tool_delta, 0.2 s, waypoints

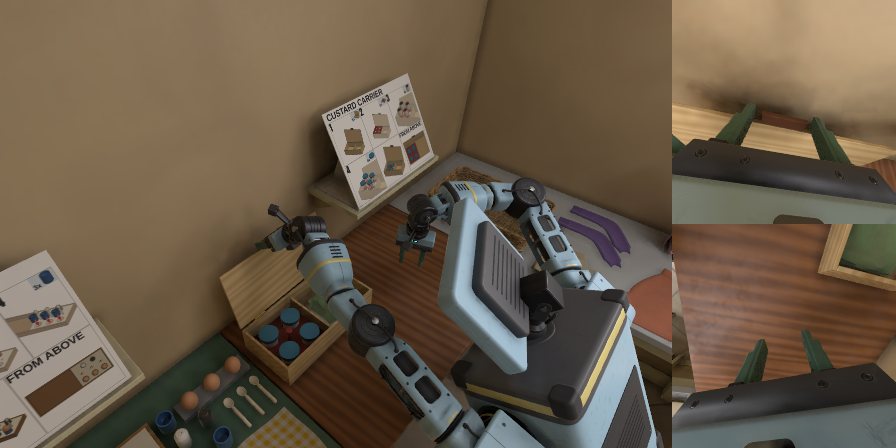R 240 962 950, -3 100 1, -96 -3 28, 48. L -194 847 930, -60 62 51, 65 0 76, 77. Base. Camera 1141, 0 65 76, 100 0 0

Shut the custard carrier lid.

R500500500500500500500 L500500500500500500497 B500500500
